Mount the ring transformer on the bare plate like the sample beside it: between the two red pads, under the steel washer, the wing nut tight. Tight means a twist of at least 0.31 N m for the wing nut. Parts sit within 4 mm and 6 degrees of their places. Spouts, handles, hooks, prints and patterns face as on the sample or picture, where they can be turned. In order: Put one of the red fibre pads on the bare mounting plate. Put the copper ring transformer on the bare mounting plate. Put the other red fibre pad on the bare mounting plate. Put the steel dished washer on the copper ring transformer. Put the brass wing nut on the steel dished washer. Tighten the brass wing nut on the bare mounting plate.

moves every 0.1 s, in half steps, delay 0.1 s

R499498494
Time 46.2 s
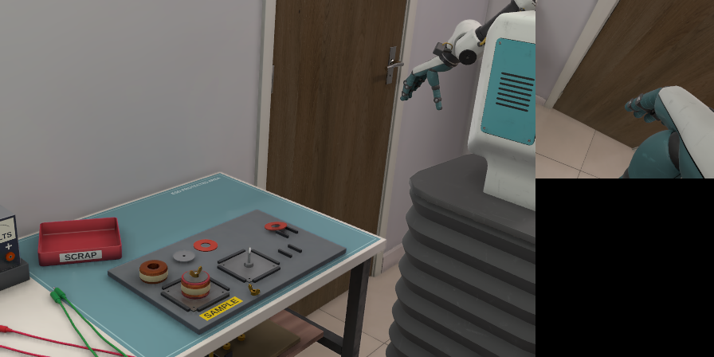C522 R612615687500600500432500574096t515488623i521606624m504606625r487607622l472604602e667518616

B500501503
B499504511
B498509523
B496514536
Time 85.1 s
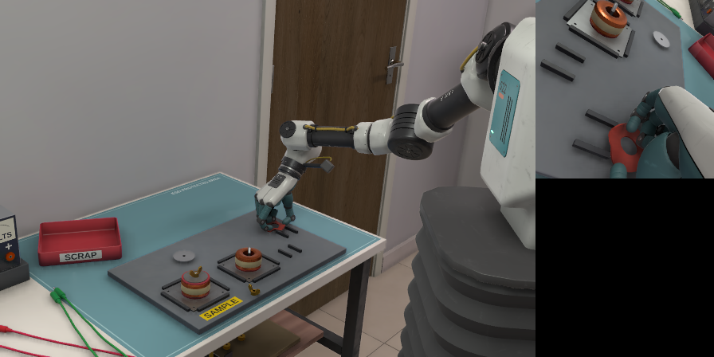C522 R513678603504600495425500434024t516517607i518567608m506544574r490540566l479539559e583602573

R501472496i500495500
R503472496i501494500
R503474496i501494499
R502482498i501494500
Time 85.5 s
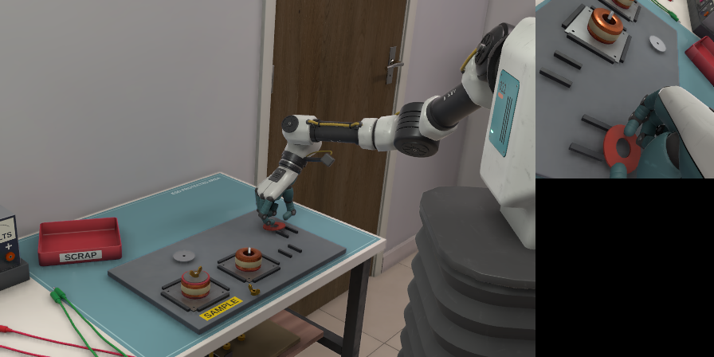C522 R513673603504600495425500434020t516517607i518561608m506544574r490540566l479539559e587601576

R501490496i501495500
Ri500495500
Ri500495499
Rt500502500i500499499
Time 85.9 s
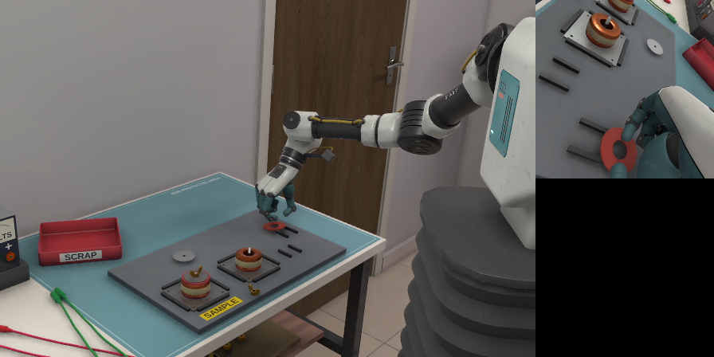C522 R513672602504600495425500434017t516517607i519555608m506544574r490540566l479539559e587600576

Rt500504499i500498498m500500497r500500498l500500498
Rt500505500i500497500m500499500r500500501l501500500
Rt501505500m500500501r500500501
Rt501505500l500500501
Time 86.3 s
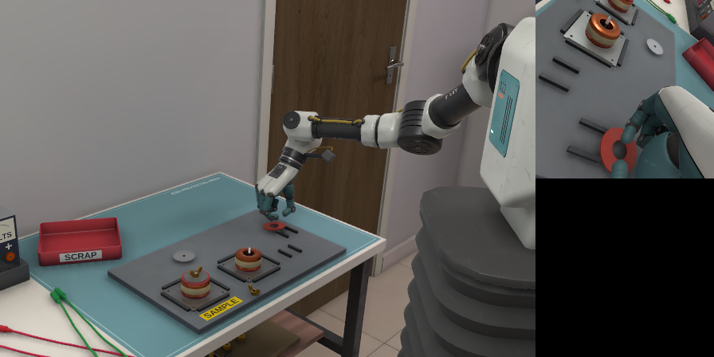C522 R513672602504600495425500434011t516521606i519552607m506543573r490540566l479539559e587600576

Rt501505500
Rt501505500
Rt500505500
Rt500505500
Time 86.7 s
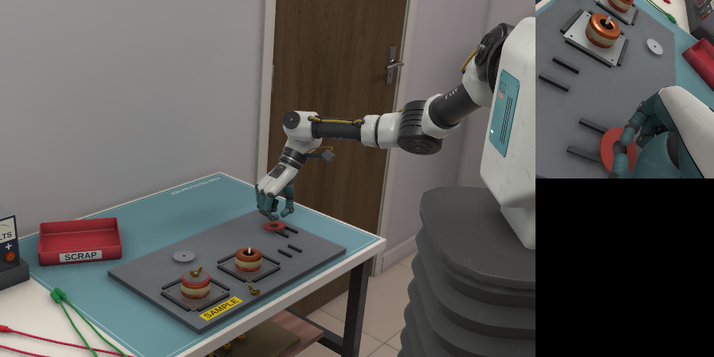C522 R513672602504600495425500434004t517528606i519551608m506543574r490540566l478539559e587600576

Rt500505500
Rt500502500i499509500
R495500495502502500500t500494500i498517500
R485504491504504503500
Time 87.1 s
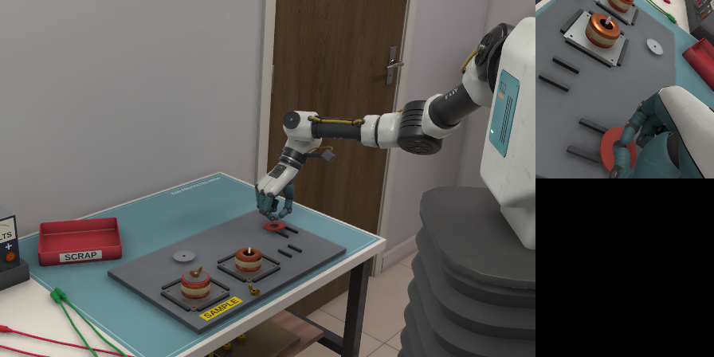C522 R513672602504600495424500434003t517532607i519556608m506544574r490540566l478539559e587601576

R480506488505504505500i499508500
R480508488507504505500t500499500
R482508489506504503500
R485506491506504503500
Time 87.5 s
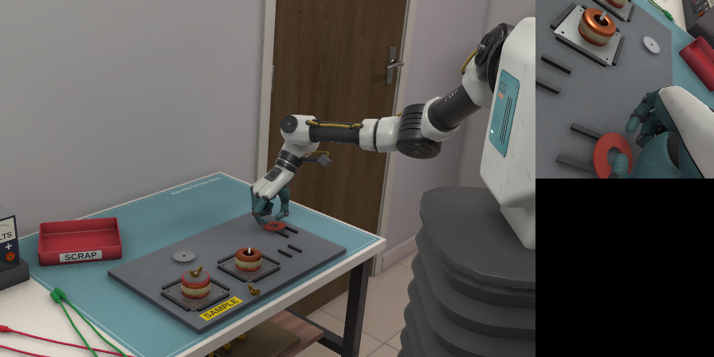C522 R509674601501600499423500437014t517526607i517568608m506544575r490540566l478539559e586603574

R491508494
R499514496
R500512498
R500510498
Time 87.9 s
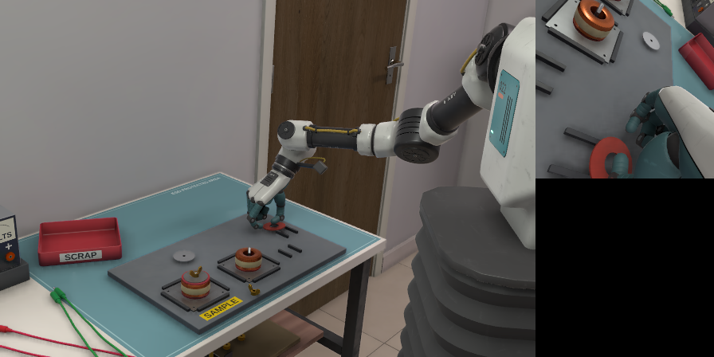C522 R507677600500600500422500438014t517526607i517568608m506544575r490540566l478539559e584604572

R497504504
R495500505
R492496509
R490494508
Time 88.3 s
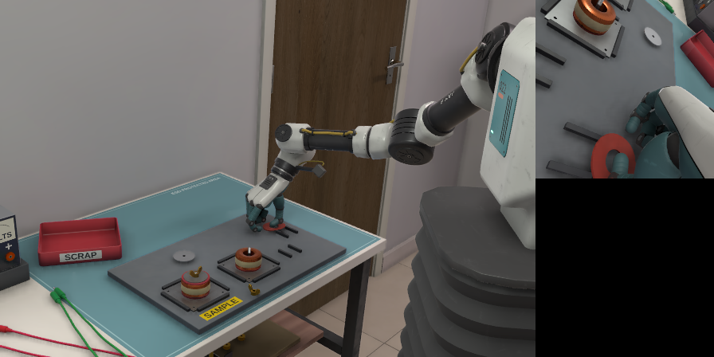C522 R506678601500600500422500438014t517526607i517568608m506544575r490540566l478539559e580604571

R495488505
R502480498t499495500i499504500
R513468498t498489502i498511501
R524462502t499490501
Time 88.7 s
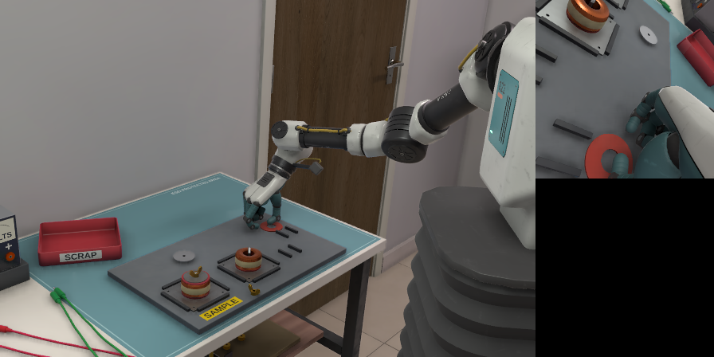C522 R505676603500600500422500438019t517523607i517570608m506544575r490540566l478539559e582603572

R530466503
R528476503t500498500
R518486501
hold
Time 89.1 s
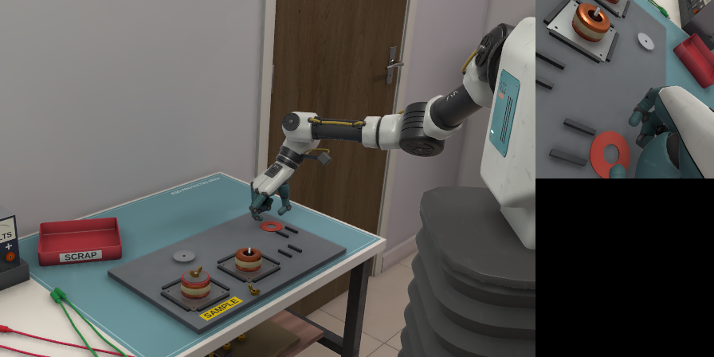C522 R510671604500600500422501438031t516515608i516579609m506544575r490540566l478539559e590600577

hold
hold
R501504496500512500500t499496504i499504505
R501510496500524500500
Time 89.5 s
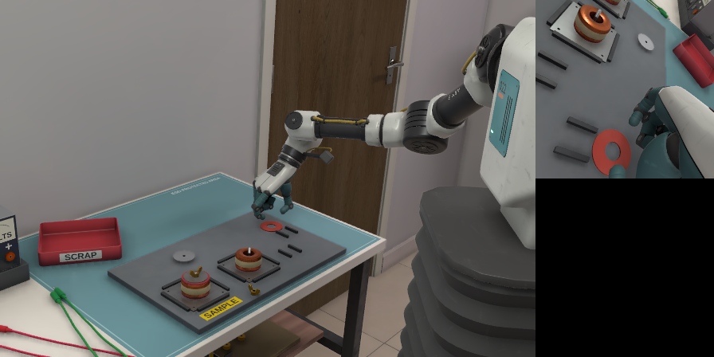C522 R510671604500600500421500438031t516515608i516579609m506544575r490540566l478539559e591600577

R503514496500530500500i500503504
R501514496500528500500t500499502
R501516496500518500500
R501518496
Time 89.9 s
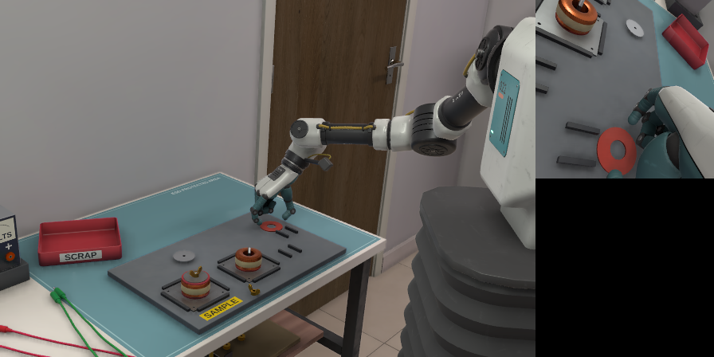C522 R510674604501600500411500455037t515511613i515583614m506544575r490540566l478539559e595602576

R500514498
R500510498t501504495i501495493
R502512498t501505494
R500512498t501505495i501496495
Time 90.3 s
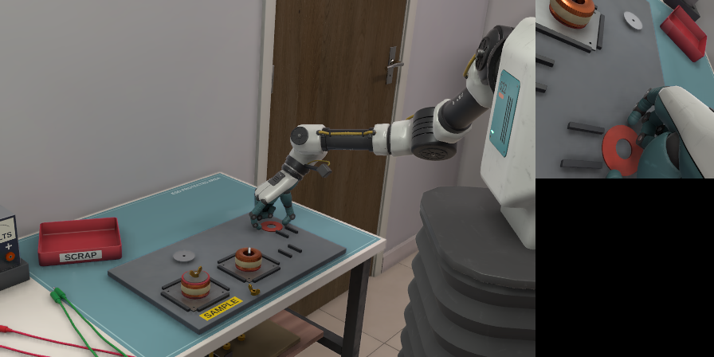C522 R511678604501600500410500456033t516513610i516579610m506544575r490540566l478539559e594604575

R498506498t500505498i500496499
Rt500501500i500498500m500500499r500500499
Rt500503501i500497500m500500497r500500497l501500498
R502502498
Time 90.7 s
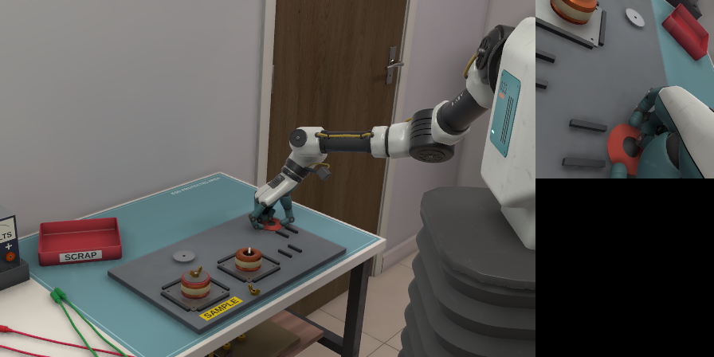C522 R510679604500600500410500456028t516517607i516577607m506544574r490540566l479539559e593604574

Rt500505499i500495499m500500497r500500497l501500497
Rm500500497r500500497
Rm500500497r500500497l500500498
R501492496i500499500m500500497r500500497l500500498
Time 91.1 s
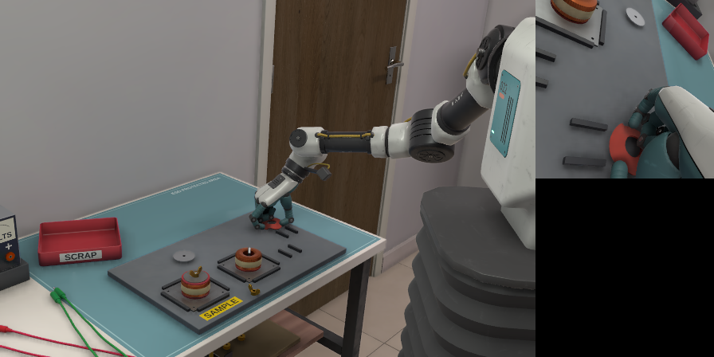C522 R510679604500600500410500456024t516520606i517573606m506544570r490540562l479539556e593604574

R501482496r500501498l500501498
R500476498t501499501i500501501r499501500l500501500
R500474498m500500502r499501502l500500502
R503472496t501500500i500499500m500500503r500500503
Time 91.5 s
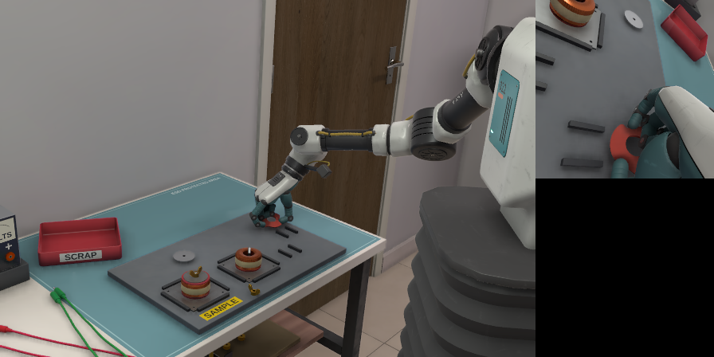C522 R510676604500600500410500456023t517520606i517574607m506544567r490541560l479540555e595603576

R502472498t500501500m500500503l500500502
R500482498m500500502r500500502
Rm500500502
Rl501500501
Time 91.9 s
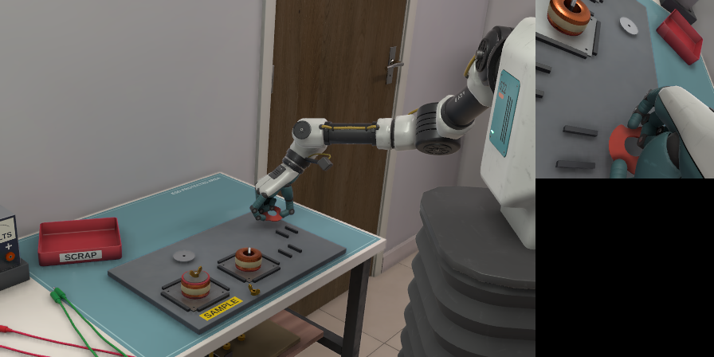C522 R510672604500600500410500456023t517520607i517573607m506544571r490541563l478540557e596601577

R500496498
R501496496
R497492483
R494490468500500502500
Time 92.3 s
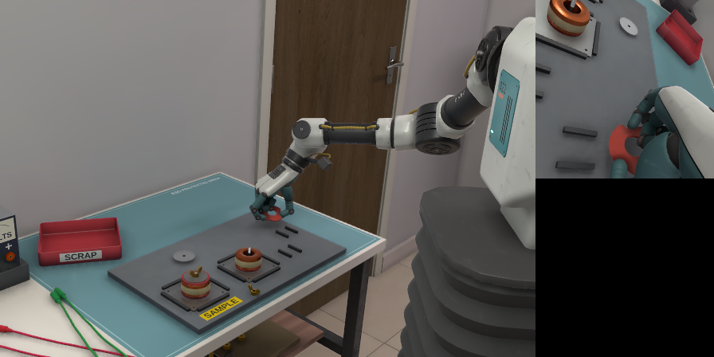C522 R510672603501600500410500456023t517520607i517573607m506544572r490541564l479540558e597601577

R489486447
R488484435
R483480418
R478480407500498500500
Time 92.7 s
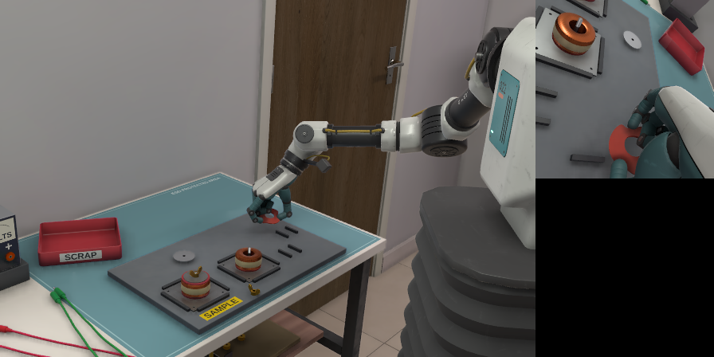C522 R508670593500600500410500456023t517520607i517573607m506544572r490541564l479540558e601603576

R478480400
R478480398
R478480400
R477482404
